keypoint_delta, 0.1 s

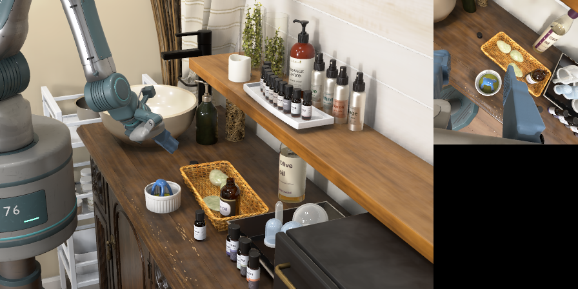R -108 685 1572, 49 71 51, 72 0 -70, 90. Camera 860, 0 40 92, 100 0 0

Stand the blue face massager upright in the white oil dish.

done
